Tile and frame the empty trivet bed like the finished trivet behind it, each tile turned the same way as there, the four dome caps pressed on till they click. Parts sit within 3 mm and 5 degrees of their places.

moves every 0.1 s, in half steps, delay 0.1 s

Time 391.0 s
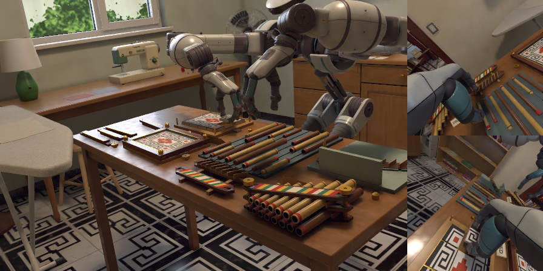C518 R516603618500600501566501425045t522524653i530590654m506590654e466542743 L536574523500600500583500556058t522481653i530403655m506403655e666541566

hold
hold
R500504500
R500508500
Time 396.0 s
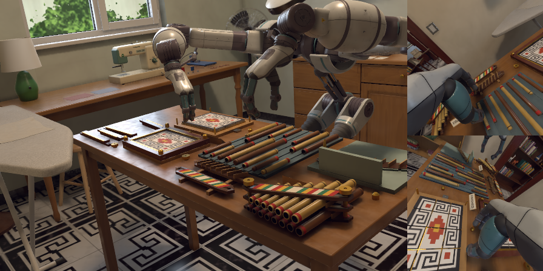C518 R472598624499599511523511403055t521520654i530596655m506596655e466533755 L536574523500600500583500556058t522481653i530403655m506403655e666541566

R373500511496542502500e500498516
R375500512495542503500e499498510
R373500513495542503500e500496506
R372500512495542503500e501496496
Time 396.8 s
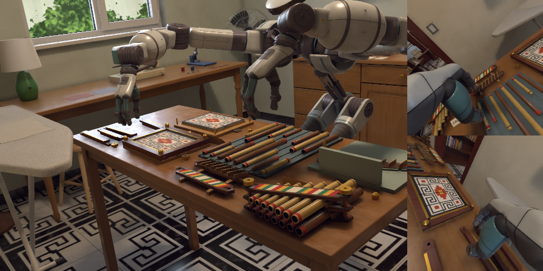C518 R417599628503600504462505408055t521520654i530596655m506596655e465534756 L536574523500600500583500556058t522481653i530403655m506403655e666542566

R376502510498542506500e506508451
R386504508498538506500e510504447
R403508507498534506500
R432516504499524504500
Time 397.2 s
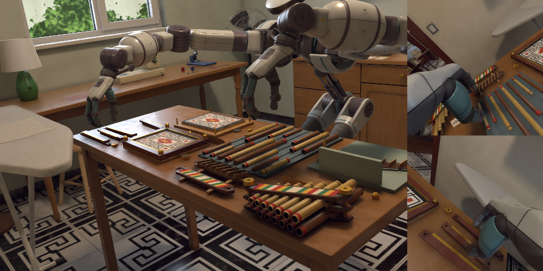C518 R391598629502600501436502423055t521520654i530596655m506596655e467536746 L536573523500600500583500556058t522481653i530403655m506403655e666541566

R460514500499514504500
R483510498
hold
hold
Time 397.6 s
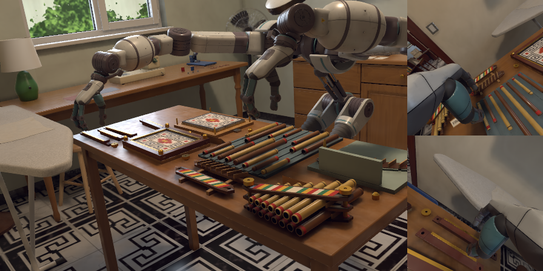C518 R381601630501600499427500432055t521520654i530596655m506596655e468539740 L536574523500600500583500556058t522481653i530403655m506403655e666541566

hold
R496504499501504501500t500502500i500498500m500498500
R493508499501508501500t500505500i500495500m500495500
R491512498500508500500t500505500m500495500
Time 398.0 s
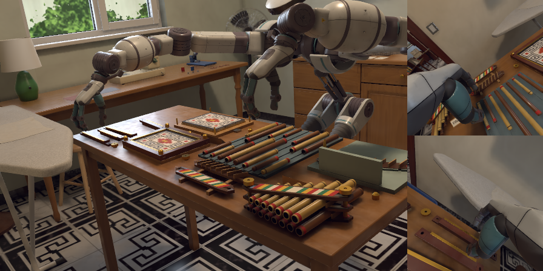C518 R381602630500600500426500433054t521521654i530595655m506595655e468539740 L536574523500600500583500556058t522481653i530403655m506403655e666541566

R493516499500506500500t500505500i500495500m500495500
R496524499t500504500i500495500m500495500
R499530499t500504500i500495500m500495500
R500530500t500502500i500499500m500499500
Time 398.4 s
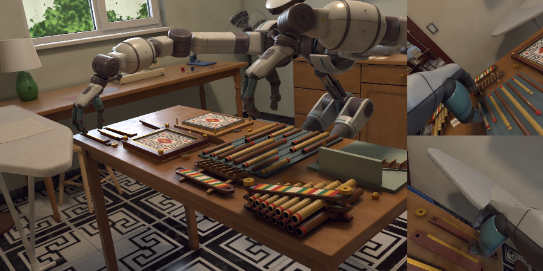C518 R379605630500600500423500436042t522526654i530589655m506589655e468541738 L536574523500600500583500556058t522481653i530403655m506403655e666541566

R500524500t500506498i500497499m500498499
R500518500t500501500i500499500m500499500
R500512500t500503500i500498500m500498500
Rt500505499i500496499m500497499
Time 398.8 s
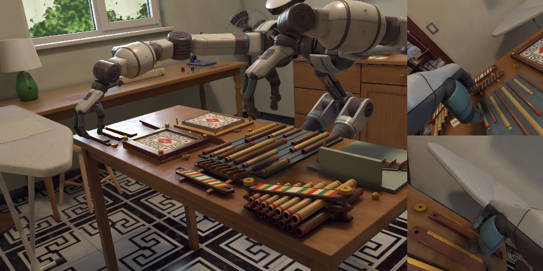C518 R379611630500600500423500436034t522531653i530585654m506586654e468544738 L536574523500600500583500556058t522481653i530403655m506403655e666541566

Rt499500500i500501500m500501500
R500500500m500501500
Rt500496501
Rt500501500i500500501m500499500
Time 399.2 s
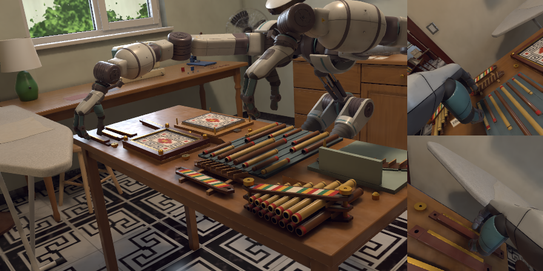C518 R379611630500600500423500436033t521532653i530585654m506585654e467544738 L536574523500600500583500556058t522481653i530403655m506403655e666541566

Rt500505500i500496500m500495500
Rt500509500i500492500m500492500
Rt500504500i500494500m500490500
Rt500499500i500495500m500495500
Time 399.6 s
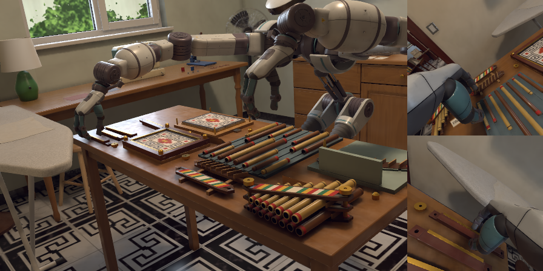C518 R379611630500600500423500436022t521536653i530580655m506579655e467544738 L536574523500600500583500556058t522481653i530403655m506403655e666541566

Ri500495500m500501500
Rt500507498i500497499m500500499
Rt501513497i500496498m500497498
Rt501517496i500493497m500495498
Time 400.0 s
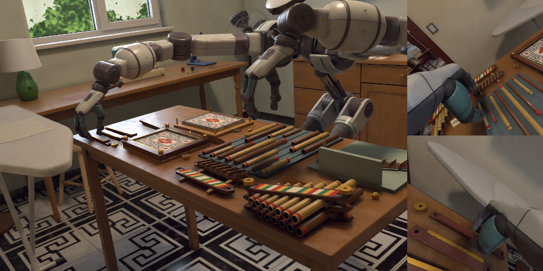C518 R379611630500600500423500436022t521536653i530577655m506578654e468544738 L536574523500600500583500556058t522481653i530403655m506403655e666541566

R500498500t501514497
R501486499e503488500
R504470498500498500500e504478504
R521448497500482500500e500474518
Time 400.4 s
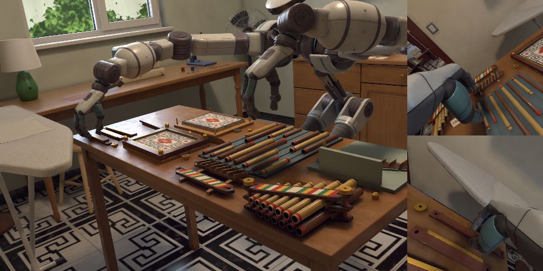C518 R379608629500600500424500435020t521538653i530578654m506578654e468542738 L536574523500600500583500556058t522481653i530403655m506403655e666541566

R541438496500464500500e495476533
R561444495500446500500
R576462493499432499500
R585482492500426497500
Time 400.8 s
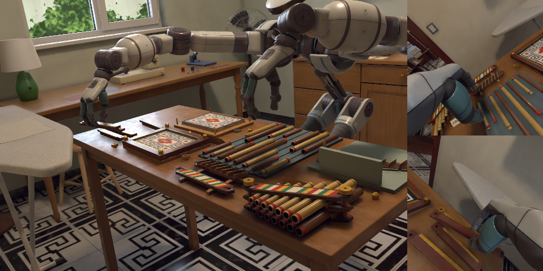C518 R389598628499600500446500416020t521538653i530578654m506578654e467539744 L536574523500600500583500556058t522481653i530403655m506403655e666541566

R585494492500426497500e492528515
R584498489500426497500e497528500
R584498489500424497500e500530484
R586500490501424499500e501528472
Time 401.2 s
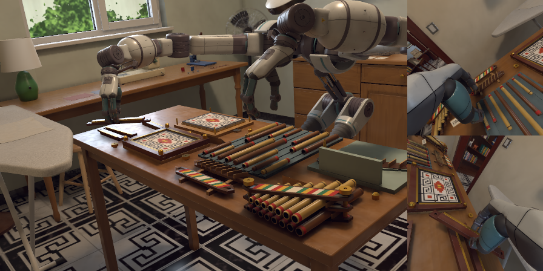C518 R409596627499600500504500400020t521538653i530578654m506578654e465545748 L536574523500600500583500556058t522481653i530403655m506403655e666541566

R586502490501424499500e505522464
R586502490501424496500e510520455
R584502489501426496500e511514445
R586500488503426497500e514510435
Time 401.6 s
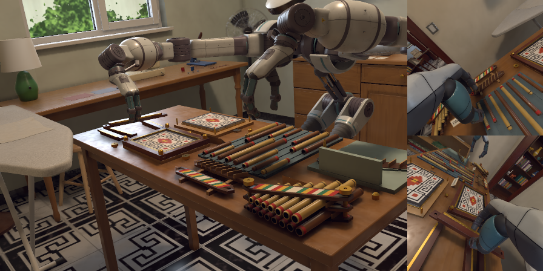C518 R427596625499600499555500417020t521538653i530578654m506578654e466549740 L536574523500600500583500556058t522481653i530403655m506403655e666541566

R586502490504424498500e519508434
R587500489501424499500e519504434
R587502489501426499500e520502438
R584502489503426500500e523500435
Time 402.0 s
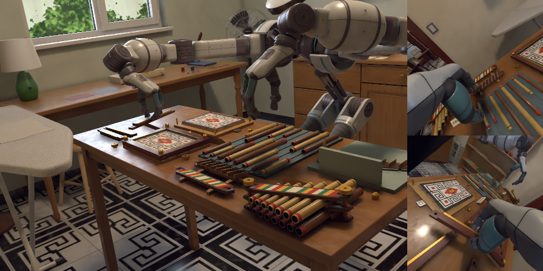C518 R443596624499600499588500452020t521538653i530578654m506578654e469550731 L536574523500600500583500556058t522481653i530403655m506403655e666541566

R584500489504424498500e528498432
R584500489504424498500e529498434
R587500489503426500500e526496443
R586502490503426500500e526492446
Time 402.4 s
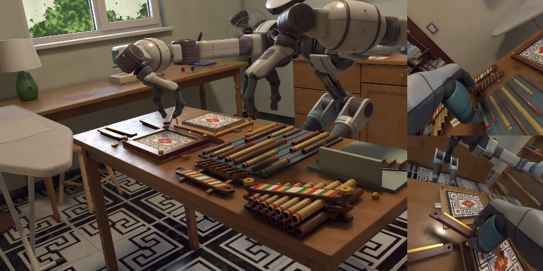C518 R461597622499600499600501504020t521538653i530578654m506578654e474550719 L536574523500600500583500556058t522481653i530403655m506403655e666541566

R584502489503426500500e528478447
R579506490504432498500e528470453
R569508492503442500500e523462465
R548510494501458499500e518468476
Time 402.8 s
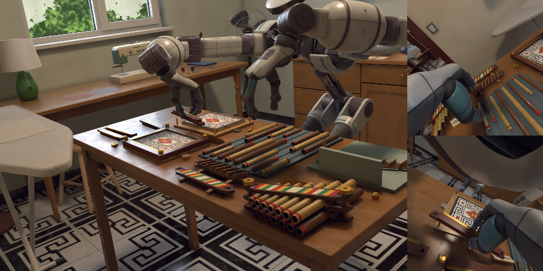C518 R478597620500600500585500553020t521538653i530578654m506578654e479546710 L536574523500600500583500556058t522481653i530403655m506403655e666541566

R528508498501474499500e513478482
R511506499
hold
R500502500
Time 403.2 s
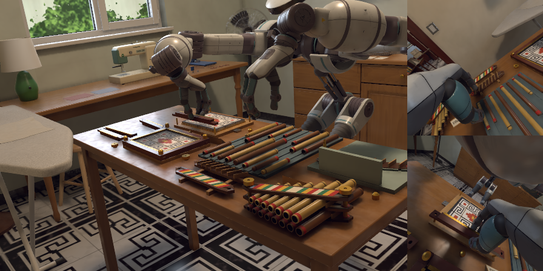C518 R483599620500600500575500566020t521538653i530578654m506578654e482541707 L536574523500600500583500556058t522481653i530403655m506403655e666541566

hold
hold
R501500499
R500502497
R500504497501500501500
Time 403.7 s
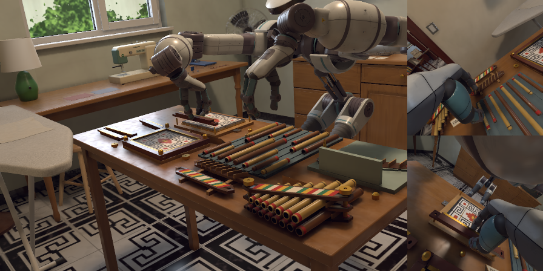C518 R483599620500600500575500566020t521538653i530578654m506578654e482541706 L536574523500600500583500556058t522481653i530403655m506403655e666541566

R500506497
R501506499
R500508500
R499508501
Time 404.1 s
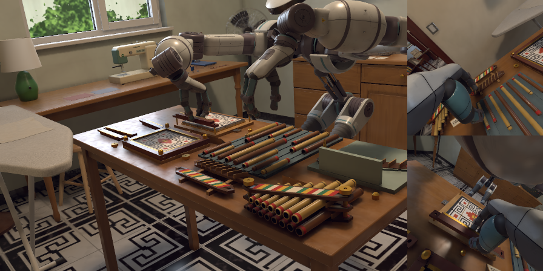C518 R484600619500600501575500566020t521538653i530578654m506578654e483542705 L536574523500600500583500556058t522481653i530403655m506403655e666541566

R500506500
R500502500
hold
R500500500
hold
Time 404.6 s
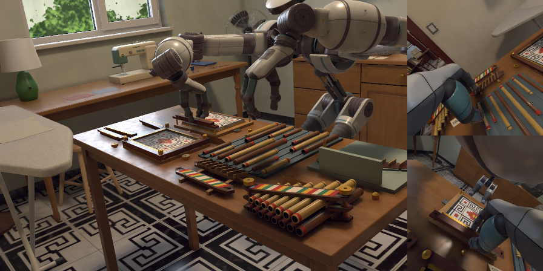C518 R483602619500600501575500566020t521538653i530578654m506578654e482543706 L536574523500600500583500556058t522481653i530403655m506403655e666541566

R500502500
R501506499501500501500
R501512499504500504500
R501518499506500505500
R501520499506500505500
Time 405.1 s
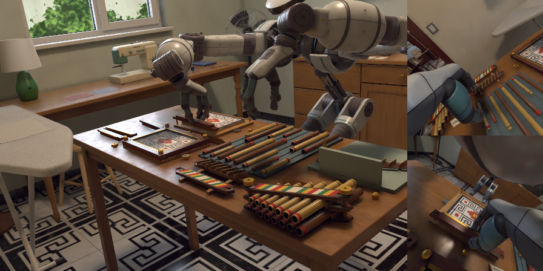C518 R483603619498600503575500566020t521538653i530578654m506578654e483543705 L536574523500600500583500556058t522481653i530403655m506403655e666541566

R500516497
R499508499
R500504500e501492499
Re500496500
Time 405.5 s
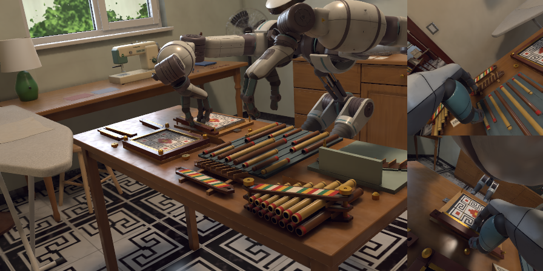C518 R483606619496600505576500565020t522538653i530578654m506578654e484545703 L536574523500600500583500556058t522481653i530403655m506403655e666541566

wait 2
Rt501509497i499493498
Rt500503499i500498499m500498499
Rt500499500i500501500m500501500
hold
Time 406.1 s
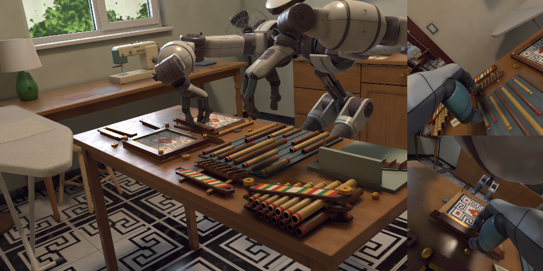C518 R483606619496600505575500566020t522537653i530578654m506578654e484544703 L536574523500600500583500556058t522481653i530403655m506403655e666541566

Ri500501500m500501500
Rt500499500i500501500m500501500
Rt500497500i500503500m500503500
Rt500496500m500504500
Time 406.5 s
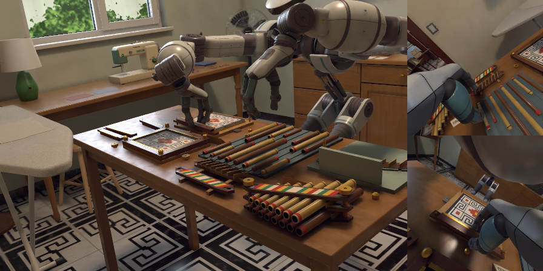C518 R483606619496600505575500566023t522536653i530580654m506580654e484544703 L536574523500600500583500556058t522481653i530403655m506403655e666541566

Rt500497500m500503500
hold
R500498500t500499500i500502500m500501500
R499488501500502500500t500498500i500503500m500502500
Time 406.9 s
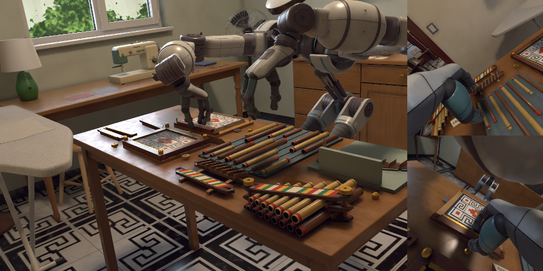C518 R483606619496600505575500566030t521532653i530583654m506584654e484544703 L536574523500600500583500556058t522481653i530403655m506403655e666541566

R493478502500508500500m500502500
R478472507500524500500
R461472511499542499500t500499500e483488531
R446478516497558500500e473492546
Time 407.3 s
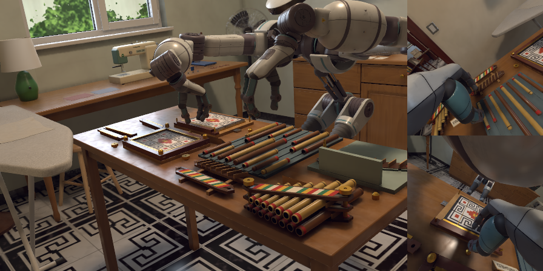C518 R479601620497600505585500552034t521531653i530586654m506585654e482542706 L536574523500600500583500556058t522481653i530403655m506403655e666541566

R437484519497568500500e467498556
R433492521499570499500e467502564
R435494520497572497500e466500571
R435498520496572499500e465502581
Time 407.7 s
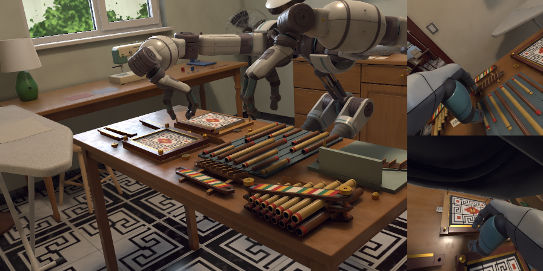C518 R467599623499600506599500510035t521531653i530586654m506585654e477542715 L536574523500600500583500556058t522481653i530403655m506403655e666541566

R435498520497572500500e468500584
R436500521497570500500e470500583
R435500520496570502500e473494585
R435500520496572502500e476494588
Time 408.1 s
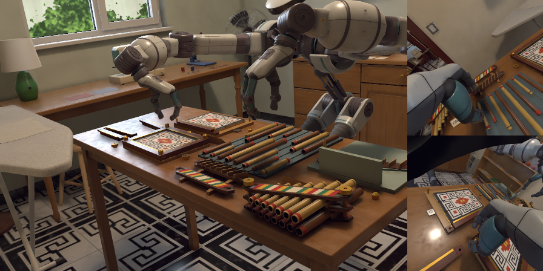C518 R454599627501600505591501459035t521531653i530586654m506585654e470542731 L536574523500600500583500556058t522481653i530403655m506403655e666541566

R436498521496572502500e480490589
R436500521496572502500e484486585
R435500520496570502500e489482579
R435500520497570503500e495476573
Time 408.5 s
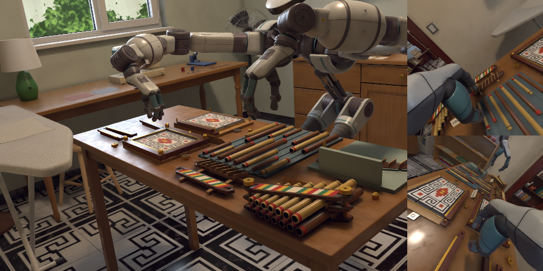C518 R438599631503600502553501415035t521531653i530586654m506585654e465539751 L536574523500600500583500556058t522481653i530403655m506403655e666541566

R436500521497572503500e498468568
R437500519497572503500e502460555
R437498519497572503500e507452543
R437500519499570504500e510448531
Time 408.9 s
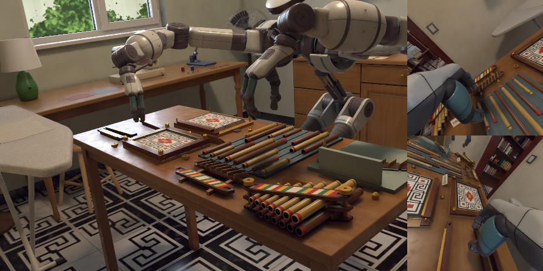C518 R426598634502600501509501400035t521531653i530586654m506585654e465533760 L536573523500600500583500556058t522481653i530403655m506403655e666541566

R437504519499570504500e514442518
R436506518500572503500e513454509
R436508518500570503500e507478501
R443516516500564503500e501498496
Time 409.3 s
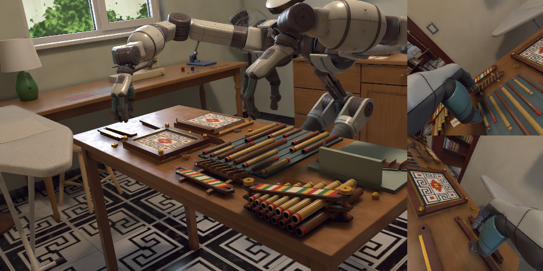C518 R411599639502600500453501412035t521531653i530586654m506585654e467523764 L536574523500600500583500556058t522481653i530403655m506403655e666541566

R451520513502554504500e500506494
R466522508502536504500e496512489
R483522504502520504500e498512496
R493516502e499510501
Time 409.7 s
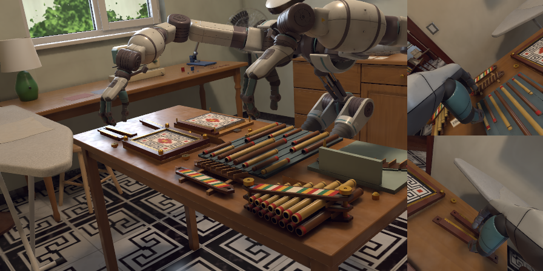C518 R403603641501600500430501428035t521531653i530586654m506585654e467524763 L536574523500600500583500556058t522481653i530403655m506403655e666541566

R499504499500502503500
R501502501
hold
hold
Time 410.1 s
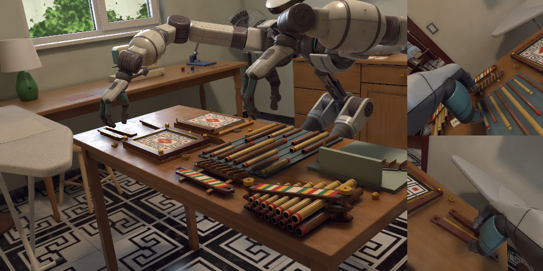C518 R403604641500600500429500430035t521531653i530586654m506585654e467526763 L536574523500600500583500556058t522481653i530403655m506403655e666541566

R505502497500504500500
R511506496500506500500
R514508496500506500500
R511510496e497510500
